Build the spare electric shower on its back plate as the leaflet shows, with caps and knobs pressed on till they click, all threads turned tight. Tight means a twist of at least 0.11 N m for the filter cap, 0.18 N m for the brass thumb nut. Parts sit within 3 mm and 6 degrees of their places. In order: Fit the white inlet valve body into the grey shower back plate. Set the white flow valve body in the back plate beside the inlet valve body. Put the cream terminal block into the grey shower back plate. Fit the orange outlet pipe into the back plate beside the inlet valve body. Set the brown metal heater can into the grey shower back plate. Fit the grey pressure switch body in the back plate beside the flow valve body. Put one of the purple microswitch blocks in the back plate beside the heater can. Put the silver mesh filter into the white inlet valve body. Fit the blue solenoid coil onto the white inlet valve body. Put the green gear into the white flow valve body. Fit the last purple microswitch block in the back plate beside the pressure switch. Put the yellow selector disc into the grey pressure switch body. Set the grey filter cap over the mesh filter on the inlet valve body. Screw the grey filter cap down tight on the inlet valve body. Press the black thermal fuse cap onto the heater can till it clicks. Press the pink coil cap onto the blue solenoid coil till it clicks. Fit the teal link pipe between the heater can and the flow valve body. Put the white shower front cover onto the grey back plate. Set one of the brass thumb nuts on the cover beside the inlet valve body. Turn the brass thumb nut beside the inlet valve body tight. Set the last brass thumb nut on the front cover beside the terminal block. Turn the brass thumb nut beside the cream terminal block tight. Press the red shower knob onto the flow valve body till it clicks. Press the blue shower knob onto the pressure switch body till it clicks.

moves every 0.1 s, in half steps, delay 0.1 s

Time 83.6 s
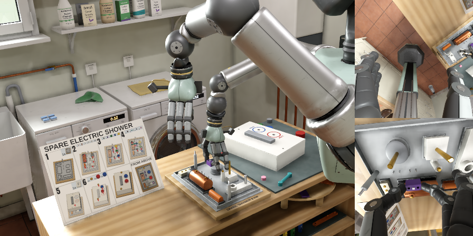C523 R518703609485598486553496415026t500477644i523578645m500520646r477585643e595597627 L497618515500600500522500598126t500576645i523426647m500426647r477426647e524530443

R503538497
R501518497
hold
hold
hold
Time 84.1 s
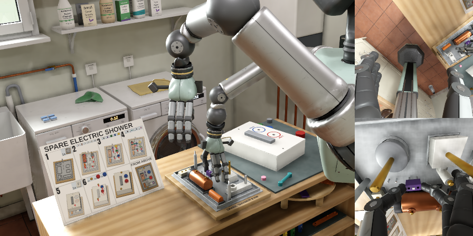C523 R517713609485598485554496416026t500477644i523578645m500520646r477583644e591601626 L497618515500600500522500597126t500576645i523426647m500426647r477426647e524530443

R503502497502500499500
R503506497504500499500
R501508497
R501508497
R501506497
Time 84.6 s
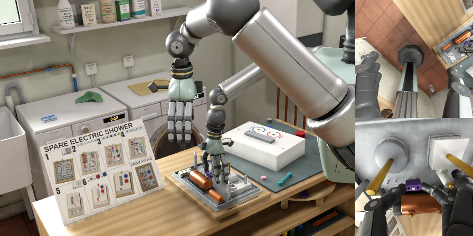C523 R517714609485598487554497416026t500477644i523578645m500520646r477583644e590601626 L497618515500600500522500598126t500576645i523426647m500426647r477426647e524530443

R501506497
hold
hold
hold
R499504498499504498500
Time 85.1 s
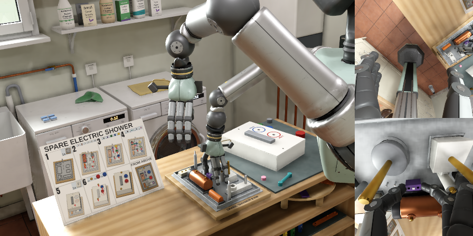C523 R517716609485598487554497416026t500477644i523578645m500520646r477583644e590602626 L497618515500600500522500598126t500576645i523426647m500426647r477426647e524530443

R499508498499506498500t500504499m500493498
R499506498t500501500m500498500r500502499
Rt500499500m500501500r500501500
hold
Rt500499500m500501500
